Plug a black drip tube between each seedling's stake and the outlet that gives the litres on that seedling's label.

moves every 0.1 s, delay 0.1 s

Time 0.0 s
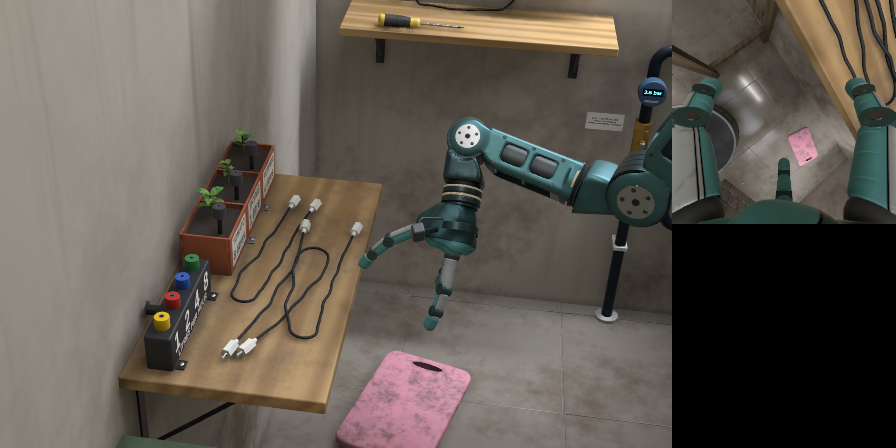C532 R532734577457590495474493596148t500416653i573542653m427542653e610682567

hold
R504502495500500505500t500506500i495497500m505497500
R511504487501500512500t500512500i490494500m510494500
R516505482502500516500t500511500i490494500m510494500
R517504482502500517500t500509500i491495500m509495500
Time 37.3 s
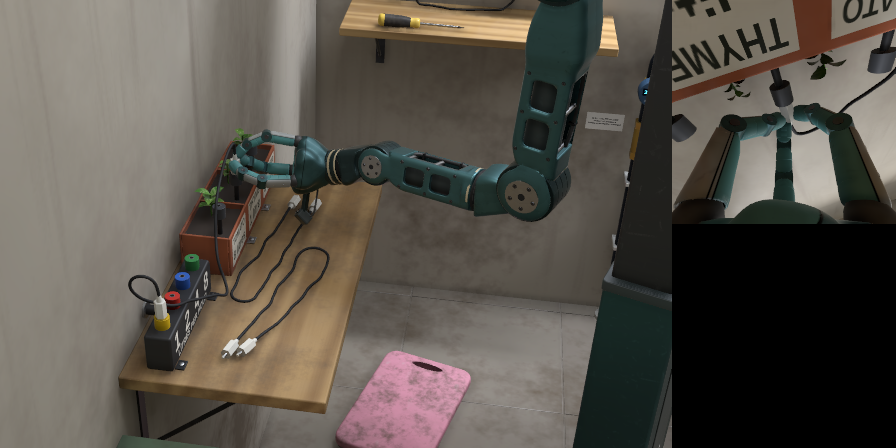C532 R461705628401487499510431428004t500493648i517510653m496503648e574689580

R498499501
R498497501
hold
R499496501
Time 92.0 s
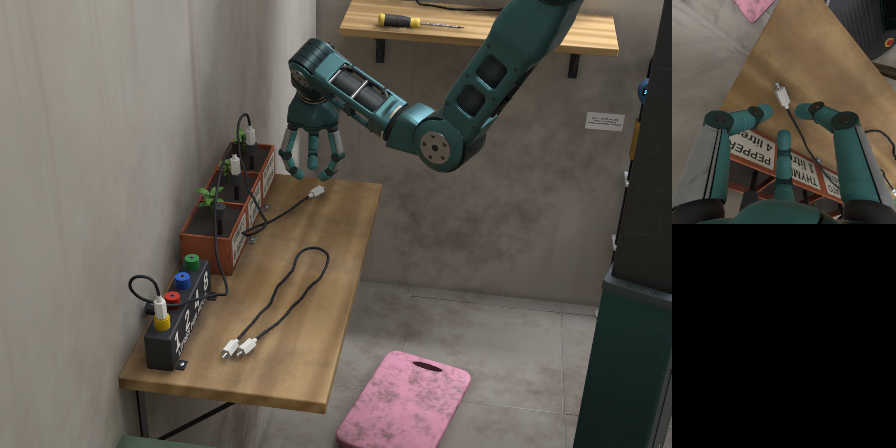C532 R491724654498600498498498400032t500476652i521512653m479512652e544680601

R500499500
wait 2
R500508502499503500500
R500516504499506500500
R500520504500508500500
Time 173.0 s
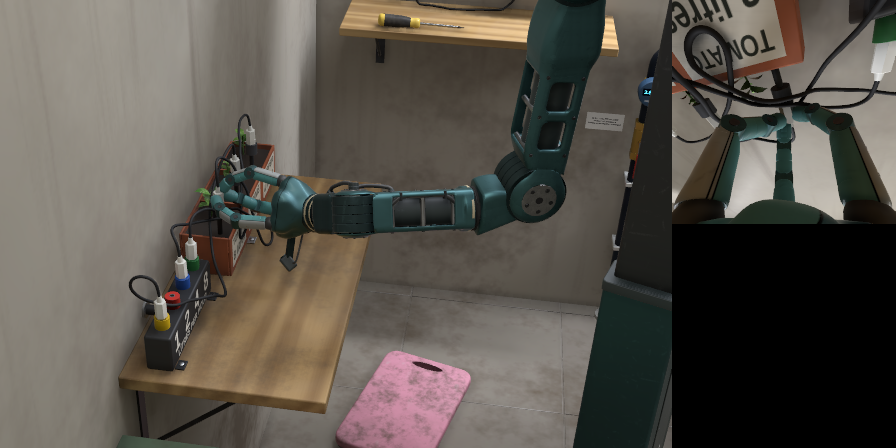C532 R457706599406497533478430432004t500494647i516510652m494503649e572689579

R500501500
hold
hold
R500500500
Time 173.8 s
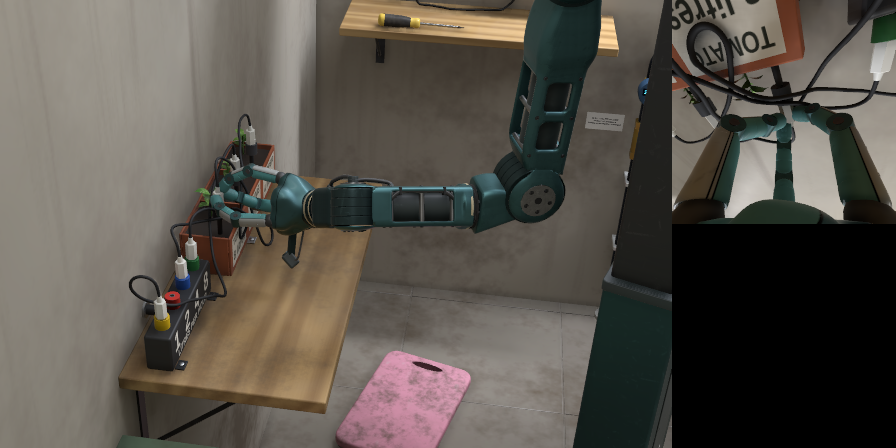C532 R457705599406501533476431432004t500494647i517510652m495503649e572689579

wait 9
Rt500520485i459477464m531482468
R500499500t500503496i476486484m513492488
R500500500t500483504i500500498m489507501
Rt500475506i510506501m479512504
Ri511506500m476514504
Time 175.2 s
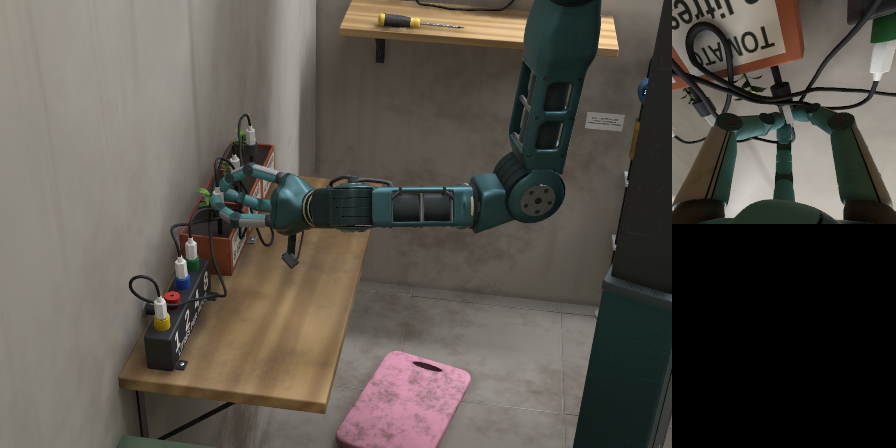C532 R457705599406500533476431432020t500481650i518511651m487507649e572689579

R502501500i512507501
R507501498m494504501
R514498495
R529492491499500498500i499499500m502499500
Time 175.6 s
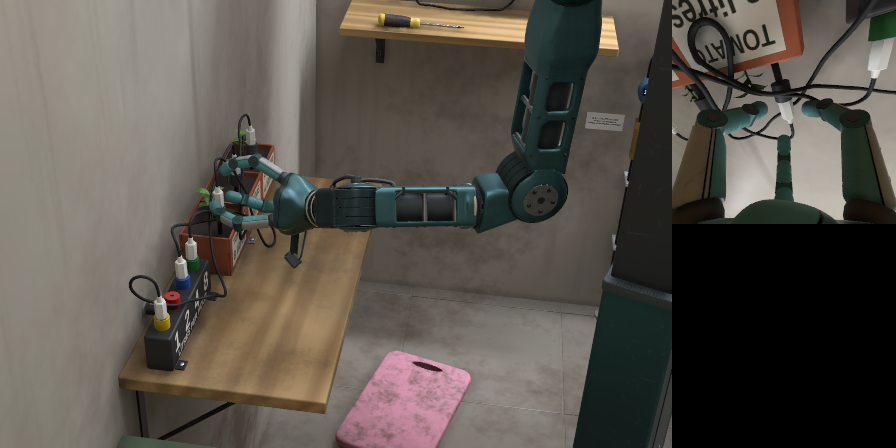C532 R460704598406500533476431432049t500469652i530517652m472516652e575689580

R542486488498500495500
R548481489497500492500i497498500
R547477493496500489500
R540472497495500486500
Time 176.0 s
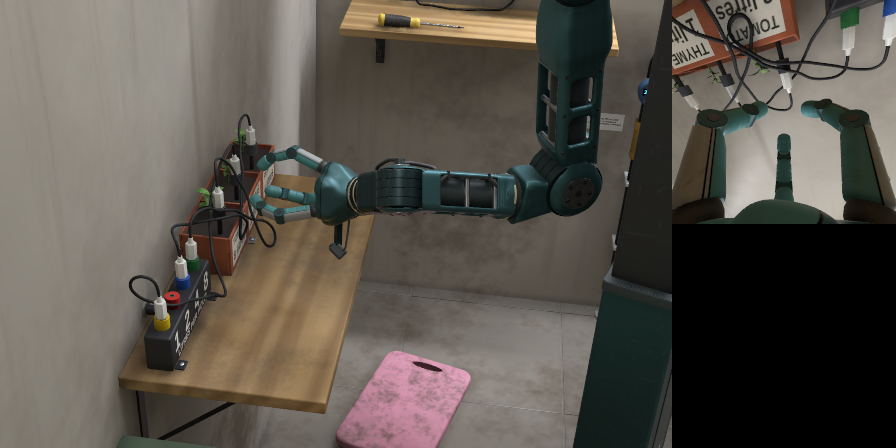C532 R479697594406513533468431435046t500469652i527516652m473516652e589688585

R532468499495500484500
R519473499495500486500
R508481499496500490500
R502490500498500495500
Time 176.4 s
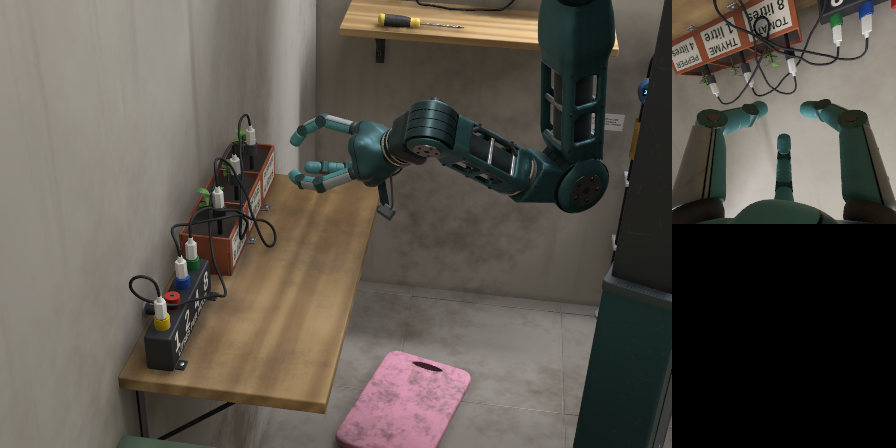C532 R489686594411533531454435440045t500469652i527515652m473516652e587688584

hold
R500499501
hold
hold
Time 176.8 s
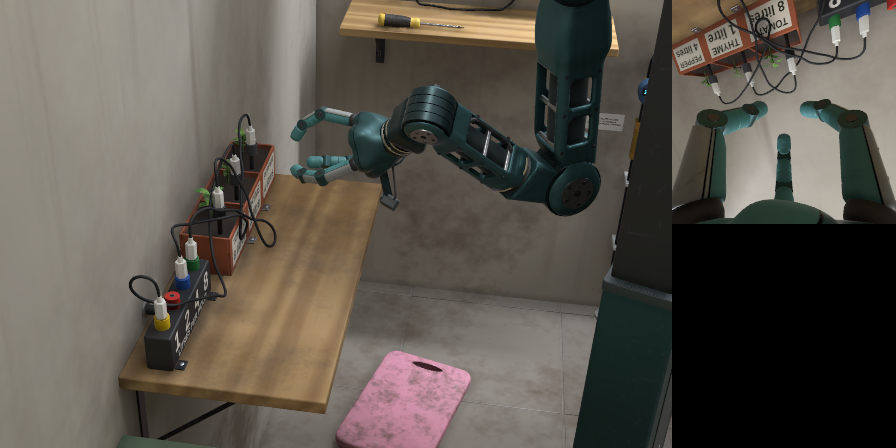C532 R489685594411535531454435440045t500469652i527515652m473516652e586688583

hold
hold
hold
hold
hold
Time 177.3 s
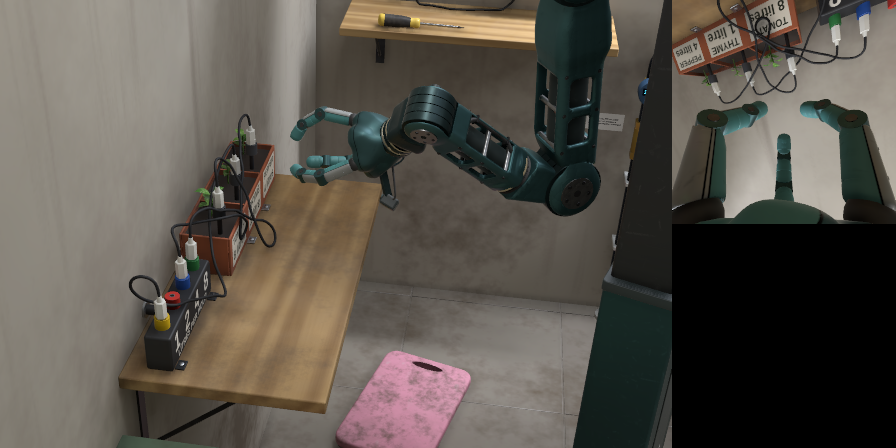C532 R489685594411534531454435440045t500469652i527515652m473516652e586688583

hold
hold
hold
hold
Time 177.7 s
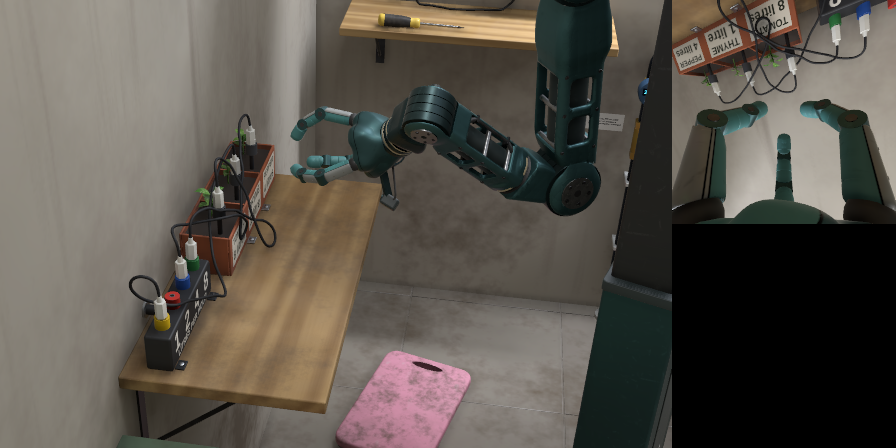C532 R489685594411534531454435440045t500469652i527515652m473516652e586688583

hold
hold
hold
hold
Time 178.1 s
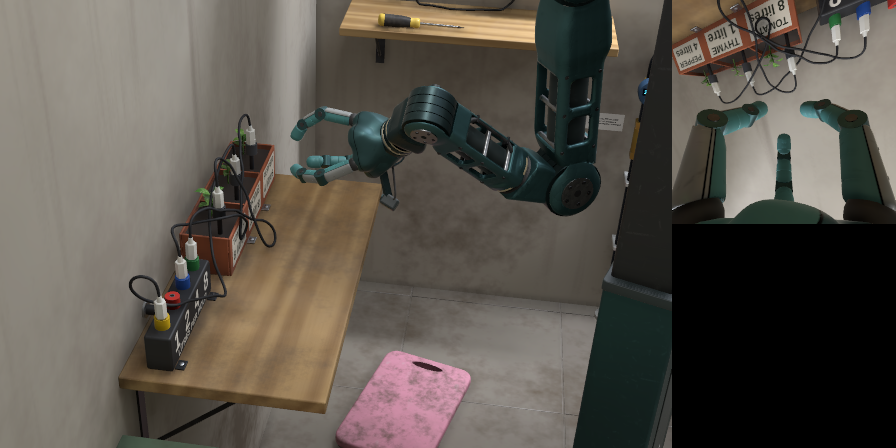C532 R489685594411534531454435440045t500469652i527515652m473516652e586688583

done
